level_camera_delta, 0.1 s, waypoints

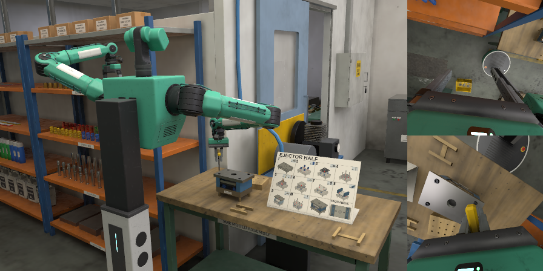R 65 554 1876, -1 100 -4, -100 -1 -2, 15. L -536 131 2058, 0 100 0, 82 0 -58, 110. Base. Camera 773, -1 22 98, 100 4 0

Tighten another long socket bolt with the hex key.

R500500500500500500485 L500500500500500500500 B500500500
